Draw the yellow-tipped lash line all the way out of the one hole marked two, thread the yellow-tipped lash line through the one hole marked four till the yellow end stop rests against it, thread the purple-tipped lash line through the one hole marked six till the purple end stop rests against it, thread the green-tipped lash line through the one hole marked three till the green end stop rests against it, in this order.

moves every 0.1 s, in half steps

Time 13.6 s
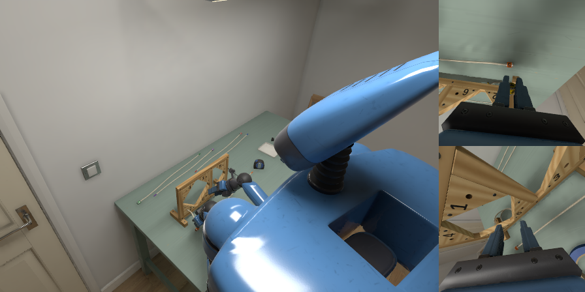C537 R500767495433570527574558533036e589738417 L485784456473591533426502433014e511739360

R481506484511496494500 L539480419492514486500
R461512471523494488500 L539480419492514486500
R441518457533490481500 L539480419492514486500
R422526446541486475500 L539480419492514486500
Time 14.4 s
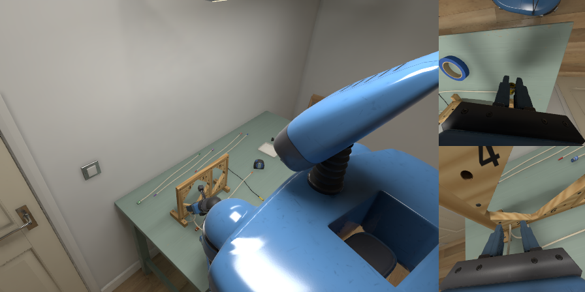C537 R474776477449569551577511563036e575736412 L501776422498596528415513448014e515741330

R476542488513496490500 L534482432496512488500
R492548499 L526488451496508491500
R501546504500500500478 L516492471498504494500
R503540508
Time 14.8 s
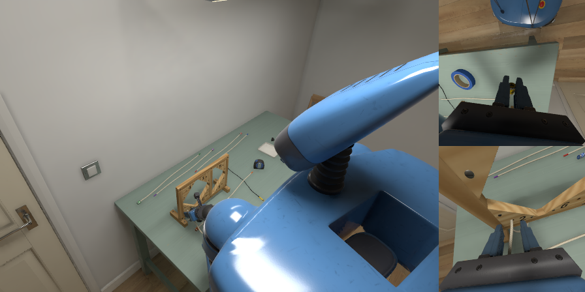C537 R470787476451568554577504564036e571734412 L507773411507596526413518454014e517740321

R502532506 L499500496499502498500
R500518503 L490500493498504501500
R498506504 L475496483498508507500
L455492469497514512500
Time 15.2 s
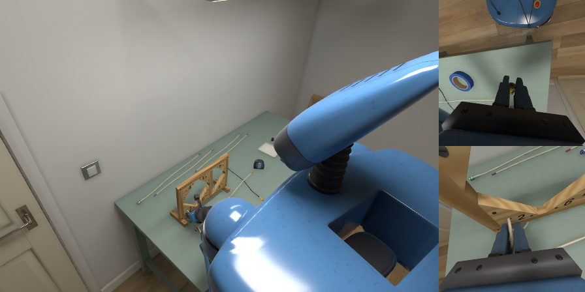C537 R470790477451568554577504564014e570733413 L504773409506597524412516456014e518740320

L436490458496518515500
L425490449495520516500
L418488446493524518500
L415490443492524519500
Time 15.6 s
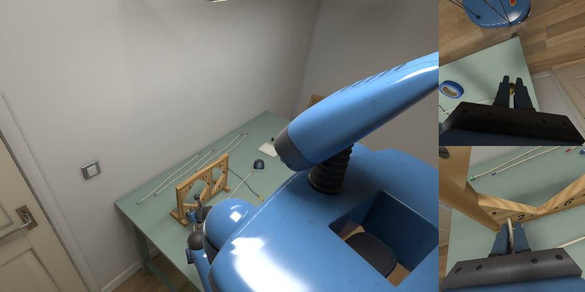C537 R470790477451568554577504564014e570733413 L486770397497598520404503473014e524739319

L414488444490524520500
L415488443489524518500
L414488444489524518500
L414488444489526518500
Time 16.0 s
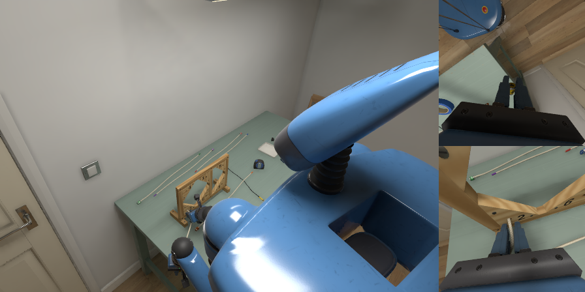C537 R470790478451568554577504564014e570733413 L468768385488598514401489492014e529739324

L415488443489526518500
L415488443489524518500
L417488445488524517500
L419488445486522515500
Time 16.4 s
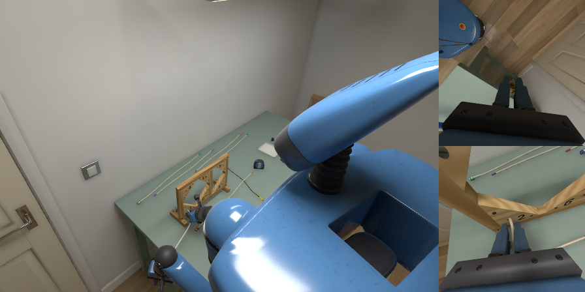C537 R470790478451568554577504564014e570733413 L450765372478597510403477512014e528740331

L428488446488518514500
L444488455491514512500
L461490461493510508500
L474492462495506504500
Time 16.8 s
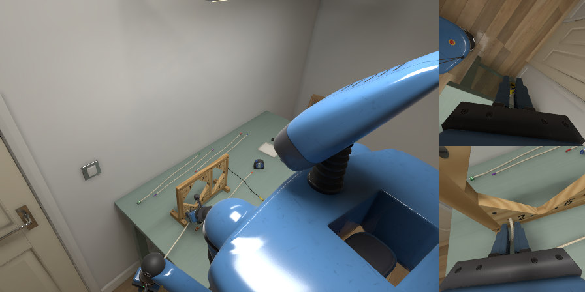C537 R470790478451568554577504564014e570733413 L440763364473596507406472522014e524741336

L481492462
L487490465
R500500500500500500486 L491492472
L495496484
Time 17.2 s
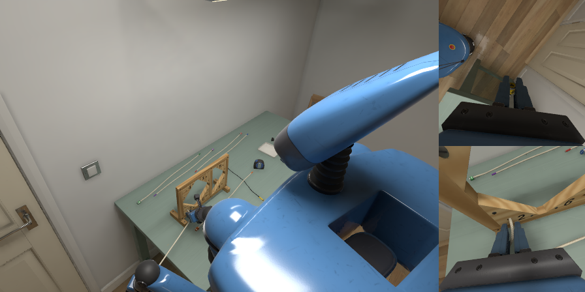C537 R470790477451568554577504564014e570733413 L436762356473596506407472523014e522741337

hold
hold
hold
hold
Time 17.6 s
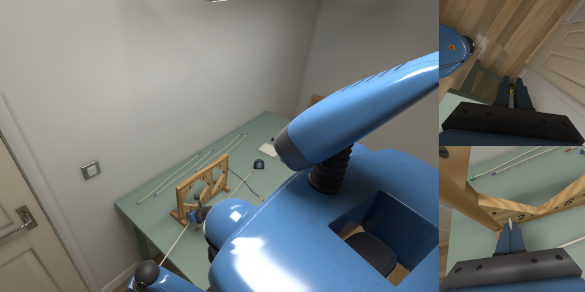C537 R470790477451568554577504564005e570733413 L436762355473596506407472523014e522741337

hold
hold
hold
hold
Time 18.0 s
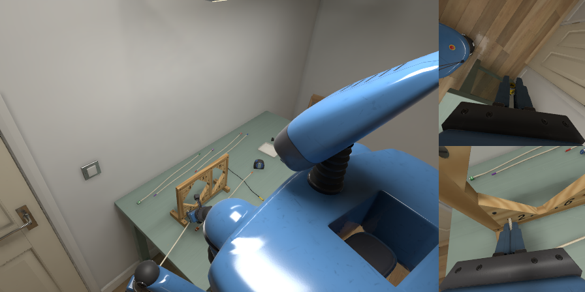C537 R470790477451568554577504564005e570733413 L436762355473596506407472523014e522741337

hold
hold
hold
hold
L503500508
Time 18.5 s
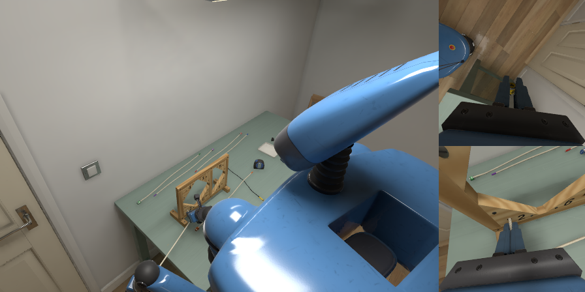C537 R470790477451568554577504564005e570733413 L436762355473596506407472523014e522741337

L505502516
L506506521498502501500
L508508524
L509506523500504500500
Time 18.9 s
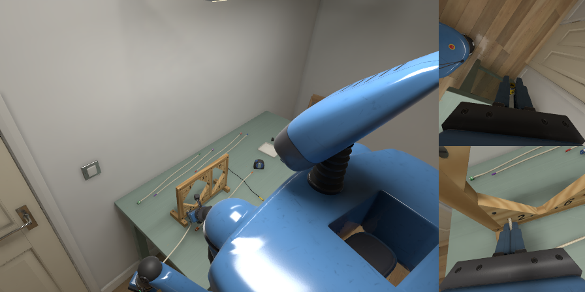C537 R470790478451568554577504564005e570733413 L438763360472596505407472524014e523741336

L509508526500506497500
R502498499 L513514535498508497500
L517518547496510495500
L526526568495516494500
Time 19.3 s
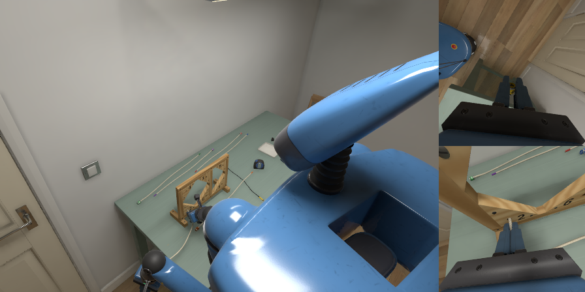C537 R470790477451568554577504564005e570733413 L440766368475597505408475530014e522741335

L534536589494522492500
L540542600493526490500
L542542603493526490500
L540542605494526489500
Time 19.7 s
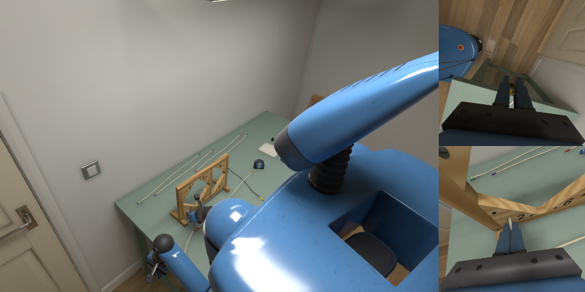C537 R470790477451568554577504564005e570733413 L447773386481598503413482545014e516742337

L540544605494528489500
R505500496 L540544605494528489500
R511500492 L541542606496526488500
R516500485 L540542605496526488500
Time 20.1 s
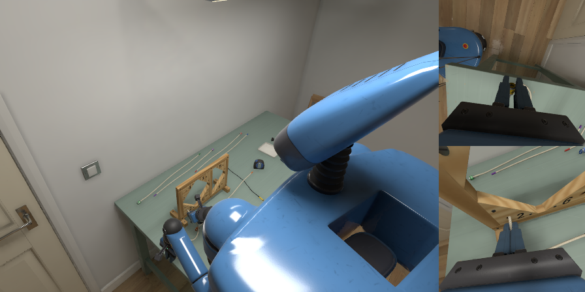C537 R471790477451568554577504564005e572734412 L456783409489599501423491563014e508741347

R520500483 L540542600497526490500
R521498482 L532538583498522491500
R522500479 L520534564500516493500
R523500478 L510532547501512494500
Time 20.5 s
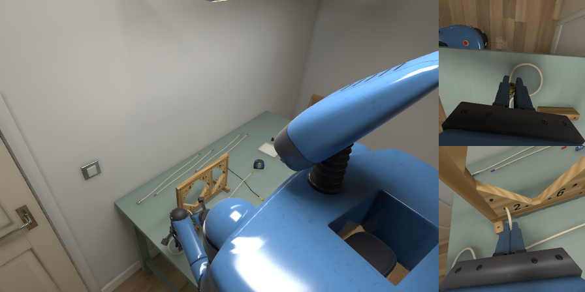C537 R476790473451568554577504564005e577737409 L464793430497600499435499576014e503738360

R523498478 L503532535501508494500
R524496479501502502500 L495534524500504497500
R522490483501504502500 L489536516
R522484489503506500500 L488532511
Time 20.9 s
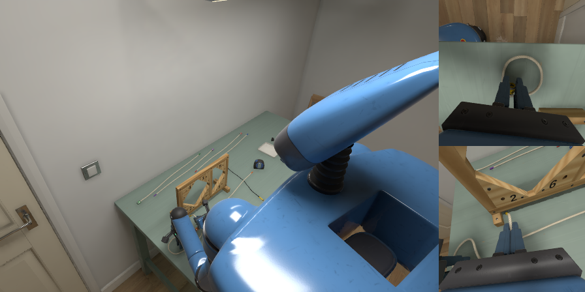C537 R481789468451568555577505563005e583739406 L463801436499600499438500579014e500736366

R518474494504510502500 L490526507500500500513
R516462498505518506500 L495514504
R518452501507522510500
R520444503510524510500
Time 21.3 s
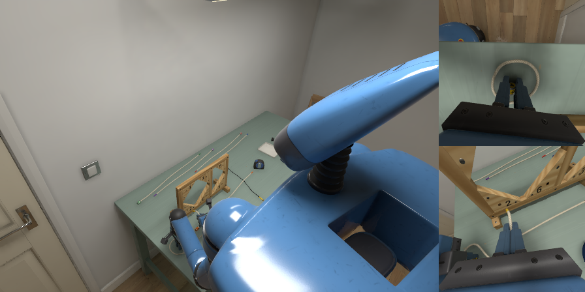C537 R485781468455563563584506554005e587740404 L462805437499600498438501579020e499736368

R517438502510526510500 L502496499
R516434501512528509500 L505486496
R512432496514528509500 L507474492
R504438489516526505500 L511456492502498496500
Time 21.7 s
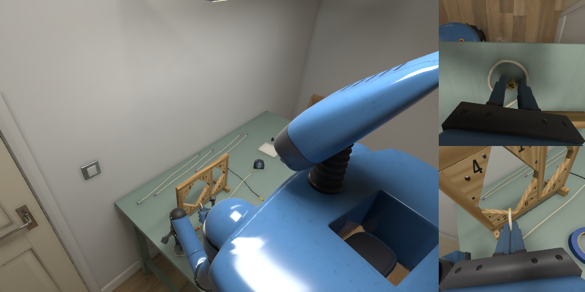C537 R489767467465554576593509536005e586740402 L463802436499600499438500579027e500736366

R498446484517524502500 L510440497506496491500
R491452482516522501500 L500436513512490476500
R490460483513520498500 L487436532517486462500
R484472489510514497500 L474434549521482452500
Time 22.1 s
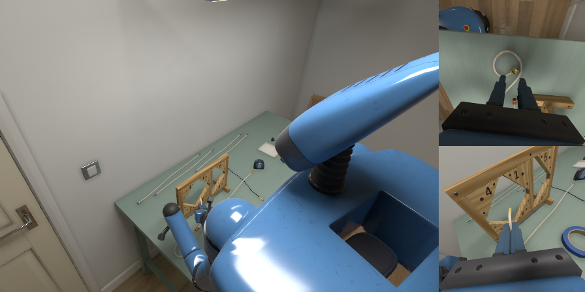C537 R488756464478544587598506521005e579738401 L463788439515599508433504575027e496735367

R482480499507510500500 L470434557522480446500
R482488506504506499500 L476426558521476444500
R485492506503504498500 L486416555518474444500
R488494507 L505402546515472446500
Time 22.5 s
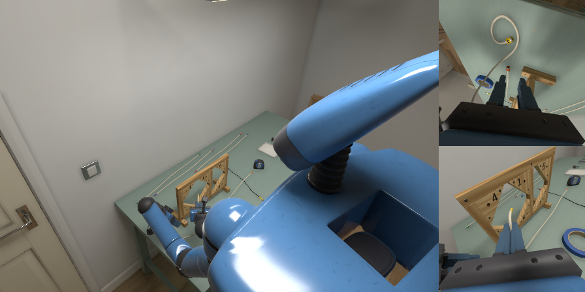C537 R484753464483541590599504516005e572736401 L458774450546585526427520565027e482728375

R490498507 L523390538510468453500
R495498506 L539388526505468464500
L548390517505472474500
L545402514513484488500
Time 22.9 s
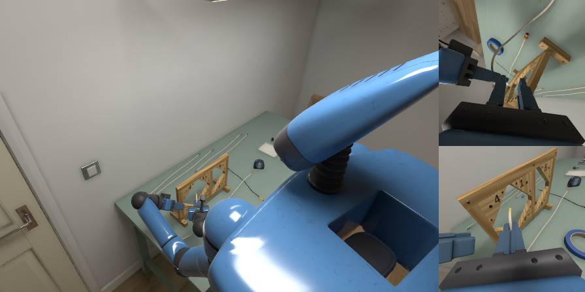C537 R482753465484541590599504516005e571735402 L465748458562563546422541548027e482728374

R502500499 L532418513522496503500
L512444513530508520500
L498466511535518534500
L494480509528518531500
